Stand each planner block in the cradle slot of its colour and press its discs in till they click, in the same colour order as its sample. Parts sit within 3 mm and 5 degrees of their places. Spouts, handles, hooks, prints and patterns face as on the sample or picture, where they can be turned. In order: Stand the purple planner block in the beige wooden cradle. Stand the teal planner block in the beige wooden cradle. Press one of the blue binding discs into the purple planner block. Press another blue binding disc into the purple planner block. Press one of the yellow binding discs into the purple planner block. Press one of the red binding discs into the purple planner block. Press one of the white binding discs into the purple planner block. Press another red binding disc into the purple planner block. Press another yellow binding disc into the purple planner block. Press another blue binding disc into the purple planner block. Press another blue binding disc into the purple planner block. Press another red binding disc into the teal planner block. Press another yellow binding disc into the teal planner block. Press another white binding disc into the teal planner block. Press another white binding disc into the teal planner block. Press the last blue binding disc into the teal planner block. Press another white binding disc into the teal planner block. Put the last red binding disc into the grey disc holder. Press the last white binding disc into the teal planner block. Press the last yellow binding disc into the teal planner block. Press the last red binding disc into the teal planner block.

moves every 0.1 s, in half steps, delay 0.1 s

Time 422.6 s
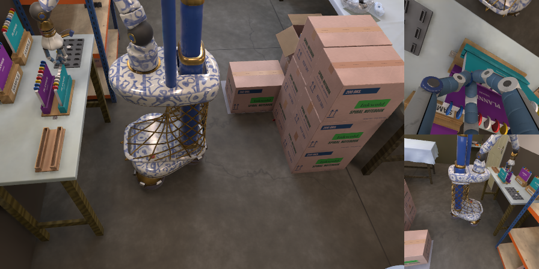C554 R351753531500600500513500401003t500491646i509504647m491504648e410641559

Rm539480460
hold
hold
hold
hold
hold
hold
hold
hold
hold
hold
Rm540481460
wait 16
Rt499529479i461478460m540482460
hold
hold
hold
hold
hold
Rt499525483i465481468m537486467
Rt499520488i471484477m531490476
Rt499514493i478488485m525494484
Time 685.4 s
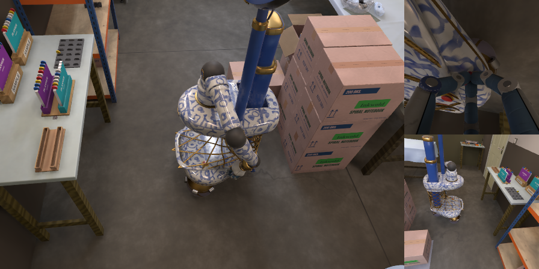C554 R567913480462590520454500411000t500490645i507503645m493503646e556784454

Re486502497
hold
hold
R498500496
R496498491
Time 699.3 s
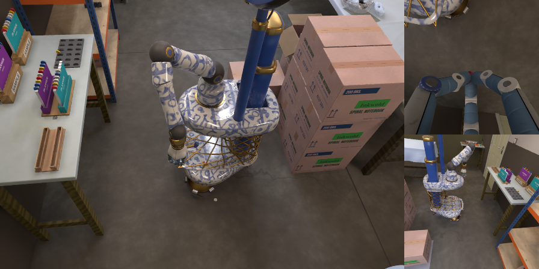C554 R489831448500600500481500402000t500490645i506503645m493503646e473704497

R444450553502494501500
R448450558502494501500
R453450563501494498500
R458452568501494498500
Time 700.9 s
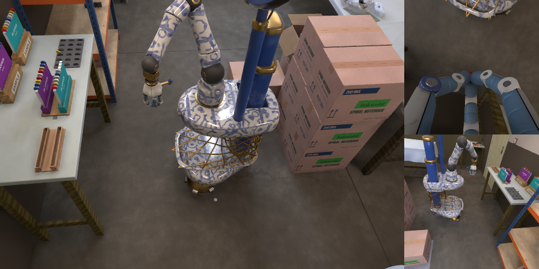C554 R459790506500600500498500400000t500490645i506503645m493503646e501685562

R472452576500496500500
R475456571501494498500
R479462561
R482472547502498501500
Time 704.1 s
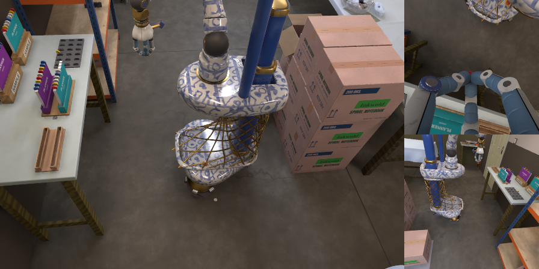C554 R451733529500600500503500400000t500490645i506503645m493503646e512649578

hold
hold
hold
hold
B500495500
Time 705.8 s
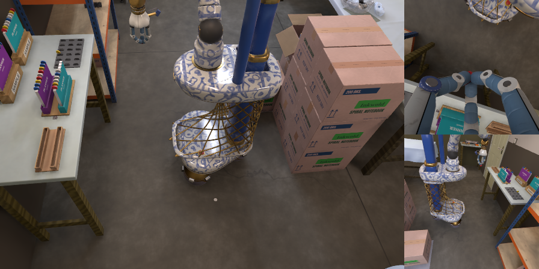C554 R444733549500600500503500400000t500490645i506503645m493503646e506648598

B533500499
B537500500
B541500499
B544500499
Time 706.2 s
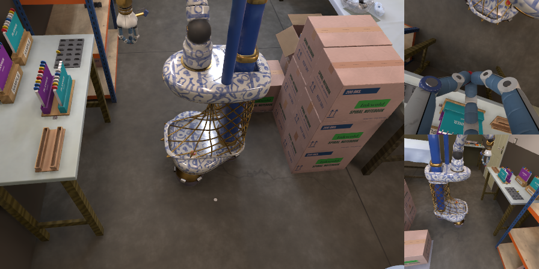C554 R430733547500600500503500400000t500490645i506503645m493503646e493648596

B548500499
B549500499
B550500499
B550500499
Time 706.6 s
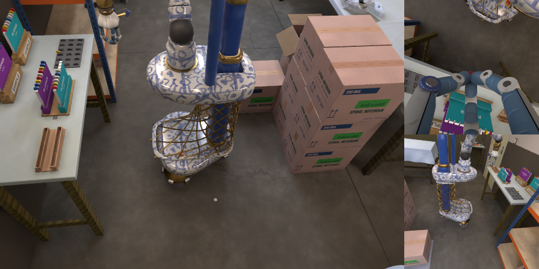C554 R410733545500600500502500400000t500490645i506503645m493503646e474648594

B549500499
B547500499
B544500499
B542500499
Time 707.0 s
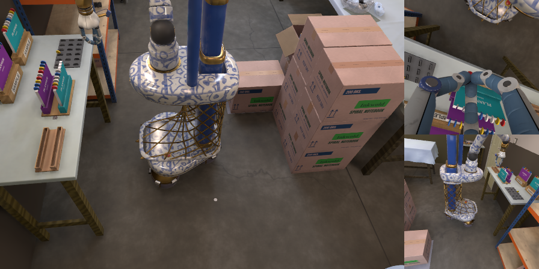C554 R390733543500600500502500400000t500490645i506503645m493503646e454648591

B538500499
B533500499
B528500499
B523500499
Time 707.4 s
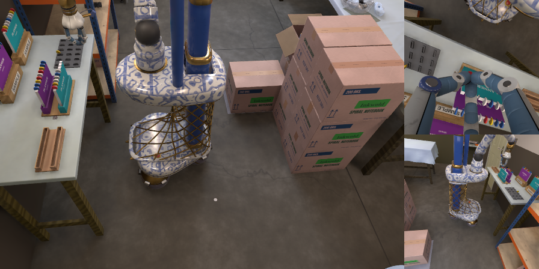C554 R375733542500600500502500400000t500490645i506503645m493503646e438648590

B516500500
B510500500
hold
hold
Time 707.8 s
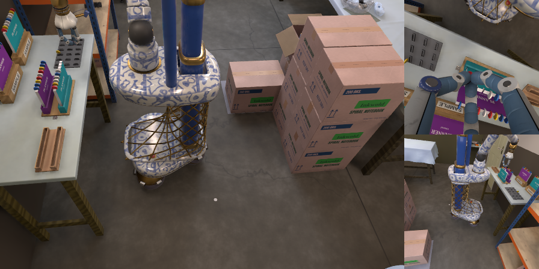C554 R369733541500600500502500400000t500490645i506503645m493503646e431648589

hold
hold
hold
R491504511498498499500
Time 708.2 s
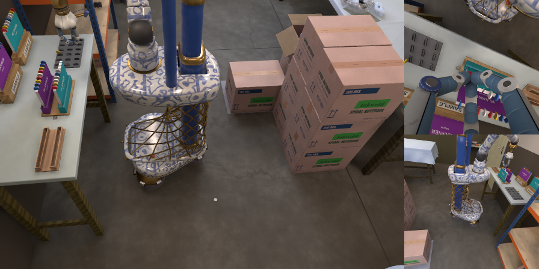C554 R369733541500600500502500400000t500490645i506503645m493503646e431648589

R483510525496496500500
R472518541494492499500
R462524554493490500500
R454528564491488499500
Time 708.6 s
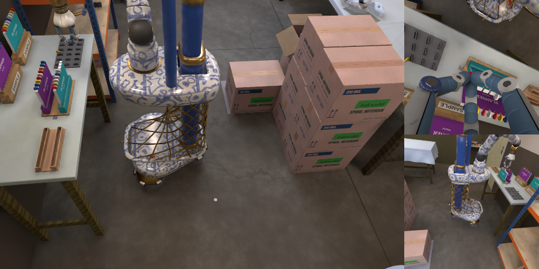C554 R365735547501600497506497400000t500490645i506503645m493503646e430651592

R450530571489488498500
R449532572488486500500
R448536571490486501500
R451544566490486501500
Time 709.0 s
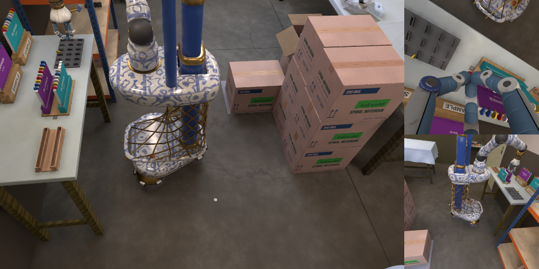C554 R354742561502599488515488402000t500490645i506503645m493503646e425661602

R452554560491486499500e467568537
R456566549
R460576537499498502500
R467582525
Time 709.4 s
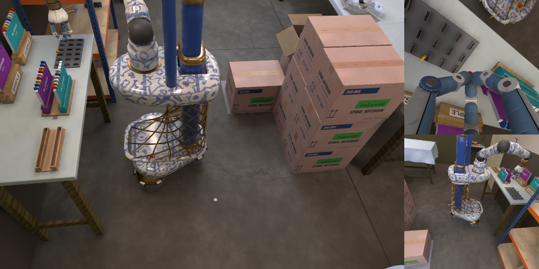C554 R345754573504598483522483404000t500490645i506503645m493503646e419674609

R473586519
R477580512e472548509
R480570507
R487556506
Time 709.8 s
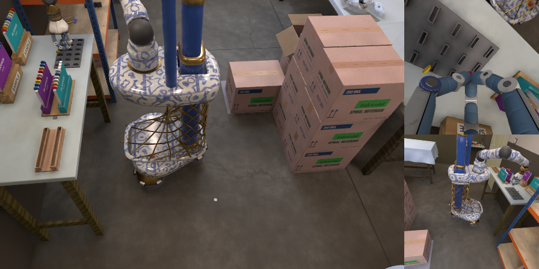C554 R339771577503599483522483404000t500490645i506503645m493503646e412684611

R491544504
R496534502
R498528499
R501516498
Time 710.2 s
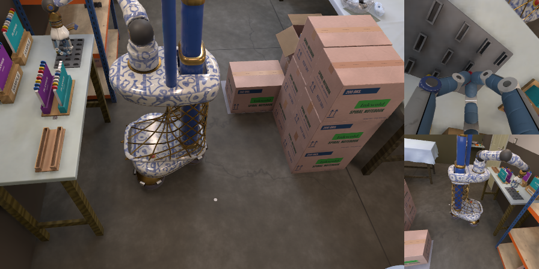C554 R338780577503599483522483404000t500490645i506503645m493503646e409690612

hold
hold
hold
R500500500498500499500
R500502500496500500500
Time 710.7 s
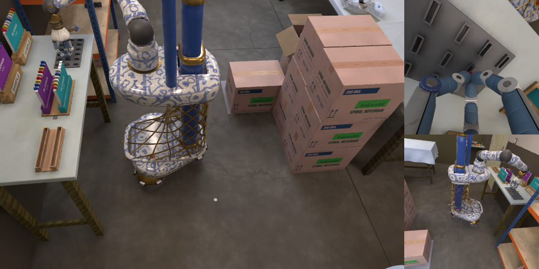C554 R338782577503599484522483404000t500490645i506503645m493503646e408691612

hold
R501502498497500501500
R501502498497500498500
R503504499
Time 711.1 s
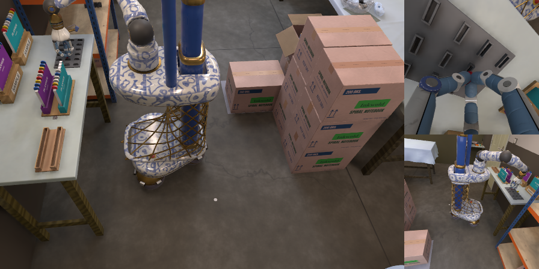C554 R338782577503598481522481404000t500490645i506503645m493503646e409692612

R502504501498500499500
R500504500
R500506500
R500508500
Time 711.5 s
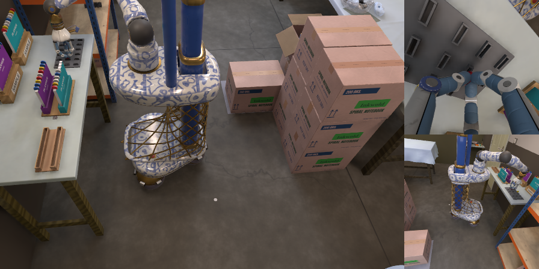C554 R338783577504598480522479405000t500490645i506503645m493503646e408693613

hold
hold
hold
R500502500
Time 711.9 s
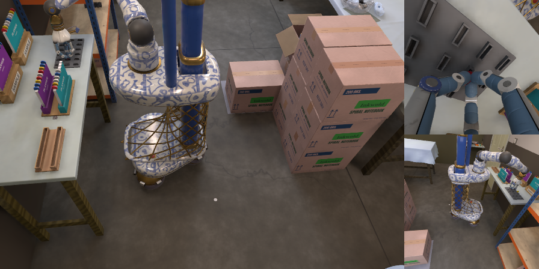C554 R338784577504598480522479405000t500490645i507503645m493503646e408693613

R500504500
R500506500
R500506500
hold
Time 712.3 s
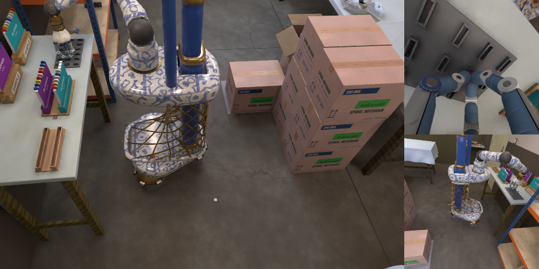C554 R338785577504598480522479405000t500490645i507503645m493503646e408694613

hold
Rt501535471i477479477m522477477
R500500500t501529478i480483482m521484482
Rt500511494i493493495m507493495
Rt500499500i501500500m499500500
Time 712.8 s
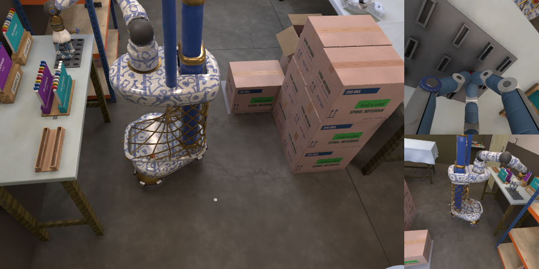C554 R338785577504598480522480405000t500491645i506503645m494504645e408694613

Rt500498500m498500500
Rt500498500i502500500m498500500
Rt500498500i502500500m497500500
Rt500495500i506503500m493503500
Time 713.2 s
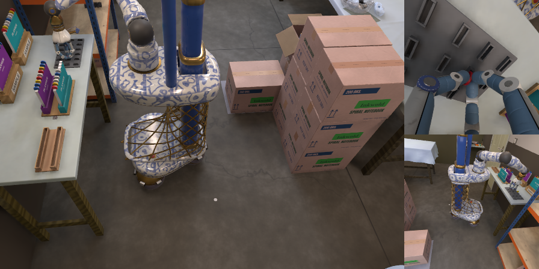C554 R338785577504598480522480405004t500488645i508505646m492505646e408694613

Rt500493500i508504500m491504500
Rt500495501i506504501m494503501
Rt500499501m497502501
hold
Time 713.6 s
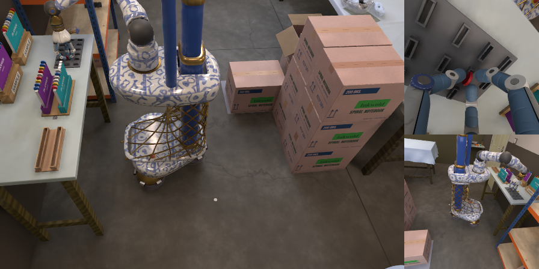C554 R338785577504598480522479405019t500481646i514508646m485508646e408694613

hold
hold
R500490500e507502504
R500480500
R500474500
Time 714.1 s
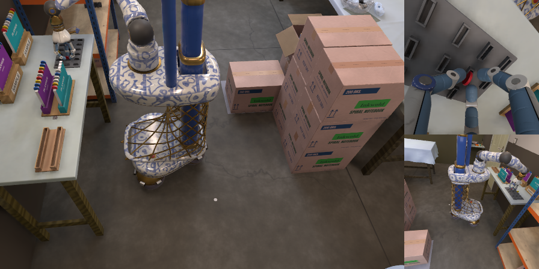C554 R338784577504598480522480405020t500482646i515509646m484509647e408694613

R500472500
R502472501
R500476500
R500486500
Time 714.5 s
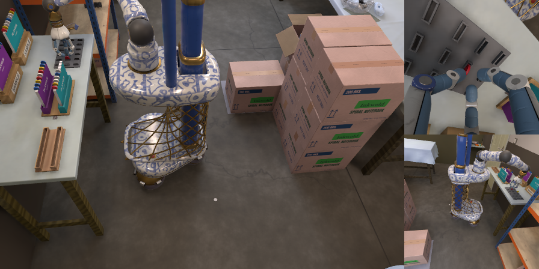C554 R338779577504598480522480405020t500482646i515509646m484509647e409691612

hold
hold
hold
R504482500
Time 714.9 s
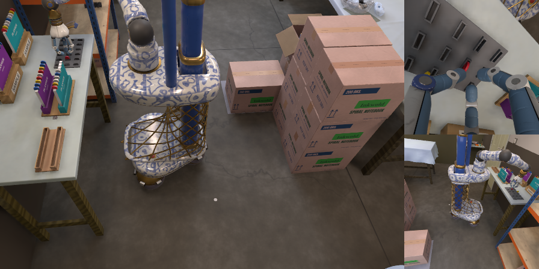C554 R338777577504598480522479405020t500482646i515509646m484509647e410690612

R509460501
R515434502
R521414500e535458499
R529400494e541452496
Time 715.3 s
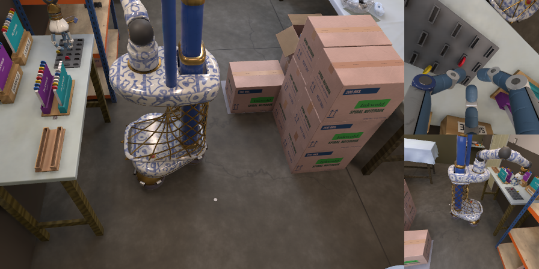C554 R340767577503598480522480405020t500482646i515509646m484509647e413685612

R535400483
R537412471501508498500
R538430462504516498500
R538448455508526498500
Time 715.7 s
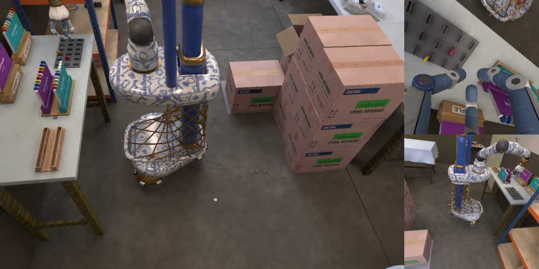C554 R348748573503598481518481404020t500482646i515509646m484509647e421674610

R538460450510532499500
R541466441511536497500e526438459
R543470433511536497500e521440452
R543474430513536498500e520438445
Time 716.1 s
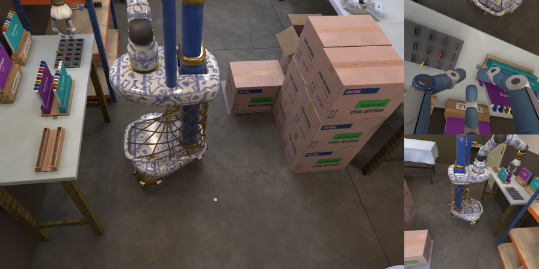C554 R356740562500599488495488401020t500482646i515509646m484509647e428660602

R545476429513536498500
R544478431510534499500
R540480435508532498500
R531484451505524499500
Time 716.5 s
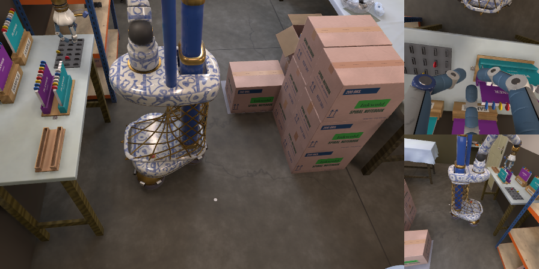C554 R365735548499600497470497405020t500482646i515509646m484509647e432647589

R520488465504516498500
R512494484501508498500
hold
hold
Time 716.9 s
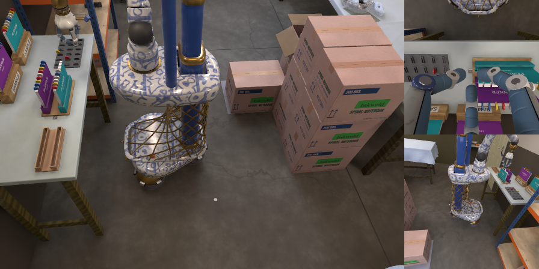C554 R369733542500600500461500408020t500482646i515509646m484509647e434642581

hold
Re505490482
Re513474452
Re519466430
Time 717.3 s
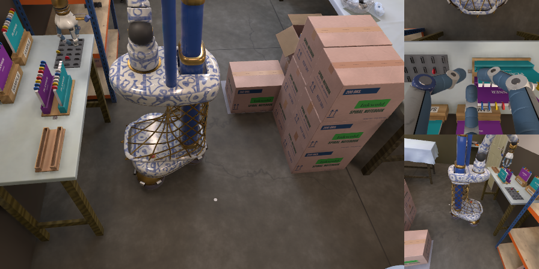C554 R369733542500600500461500408020t500482646i515509646m484509647e434641580

Re520466421
R500500500e516472419
Re513476422
Re508486447
